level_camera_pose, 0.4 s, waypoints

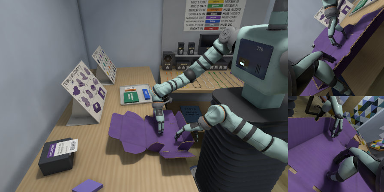R 79 576 673, 0 100 0, 1 0 -100, 33, tips 13 17 104, 17 63 105, 4 63 105. L 198 563 580, -11 99 1, 99 11 -9, 81, tips 13 11 103, 18 -86 105, 3 -90 106. Base. Camera 590, -1 48 88, 100 2 0
R520644418500600500501500400033t500500500i500500500m500500500 L549641395489599501599511491081t500500500i500500500m500500500 B500500500

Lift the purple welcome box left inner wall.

R520644419500600501501501400036t500498500i500500501 L543645395489599501599511491081t500499501i500497498 B500499500
